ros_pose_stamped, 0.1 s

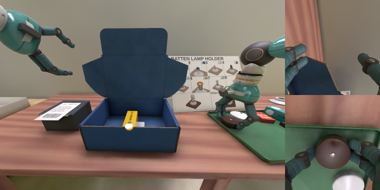R 520 -329 26, 0 0 -100, 98 19 0, 52, tips 0 -35 146, 12 34 147, -12 34 147. L 547 278 250, 87 -15 -48, 47 -8 88, 84, tips 0 51 146, 12 -50 147, -12 -50 147. Base. Head 2 22. Camera 201 3 255, 93 3 -38, 4 -100 0
right_pose: {position: {x: 0.5204, y: -0.3290, z: 0.0257}, orientation: {x: 0.638, y: 0.770, z: -0.002, w: 0.001}}
right_gripper: {position: 0.0524}
right_thumb: {thumb_x: 0.0000, thumb_y: -0.0353, thumb_z: 0.1456}
right_index: {index_x: 0.0115, index_y: 0.0339, index_z: 0.1466}
right_middle: {middle_x: -0.0115, middle_y: 0.0344, middle_z: 0.1469}
left_pose: {position: {x: 0.5471, y: 0.2776, z: 0.2496}, orientation: {x: 0.656, y: 0.555, z: 0.328, w: 0.392}}
left_gripper: {position: 0.0840}
left_thumb: {thumb_x: 0.0000, thumb_y: 0.0512, thumb_z: 0.1457}
left_index: {index_x: 0.0115, index_y: -0.0499, index_z: 0.1471}
left_middle: {middle_x: -0.0115, middle_y: -0.0499, middle_z: 0.1471}
base: {forward: 0.0000, left: 0.0000, turn_left: 0.000}
head: {pan: 0.036, tilt: 0.386}

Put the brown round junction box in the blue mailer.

right_pose: {position: {x: 0.5204, y: -0.3290, z: 0.0259}, orientation: {x: 0.638, y: 0.770, z: -0.002, w: 0.001}}
right_gripper: {position: 0.0356}
right_thumb: {thumb_x: 0.0000, thumb_y: -0.0323, thumb_z: 0.1446}
right_index: {index_x: 0.0115, index_y: 0.0319, index_z: 0.1456}
right_middle: {middle_x: -0.0115, middle_y: 0.0324, middle_z: 0.1459}
left_gripper: {position: 0.0843}
left_thumb: {thumb_x: 0.0000, thumb_y: 0.0513, thumb_z: 0.1456}
left_index: {index_x: 0.0115, index_y: -0.0502, index_z: 0.1470}
left_middle: {middle_x: -0.0115, middle_y: -0.0502, middle_z: 0.1470}
base: {forward: -0.0001, left: 0.0000, turn_left: 0.000}
